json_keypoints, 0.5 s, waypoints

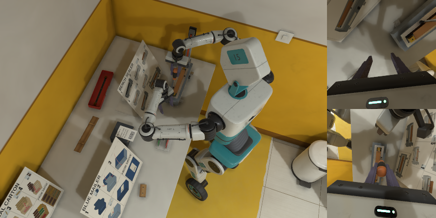R 480 29 228, 0 0 -100, 89 45 0, 29. L 395 176 77, -15 -11 -98, -7 -99 12, 70. Base. Camera -258 925 1788, 33 -37 -87, -69 -72 4
{"right": {"points": [479.6, 28.5, 347.7, 458.5, 17.7, 227.6, 501.9, 39.4, 227.8]}, "left": {"points": [412.7, 188.7, 194.8, 391.8, 131.0, 82.2, 397.7, 220.4, 71.4]}, "base": [0.0, 0.0, 0.000]}

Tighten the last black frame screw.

{"right": {"points": [480.5, 28.3, 346.6, 470.2, 28.9, 226.6, 490.4, 28.5, 226.6]}, "left": {"points": [412.6, 188.7, 194.9, 391.7, 131.0, 82.3, 397.7, 220.4, 71.6]}}
